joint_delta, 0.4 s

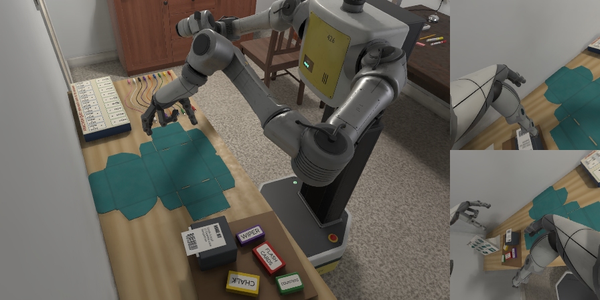R joints 26 56 -16 119 -86 59 -94, 486 -105 342, -23 95 -21, 82 7 -57, 104, tips 9 -10 133, 26 112 135, 6 113 135, -11 43 72. L joints 73 51 -55 118 55 -94 75, 663 128 359, 0 0 -100, -100 0 0, 104, tips 9 10 133, 26 -112 135, 6 -113 135, -11 -44 72. Torso joints 758. Base. Camera 779 806 911, -27 -67 -69, -94 35 3

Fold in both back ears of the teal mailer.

R431425471450765183766500t500500500i500500500m500500500r500500500 L500500500499500500499500t500500500i500500500r500500500 B500500500
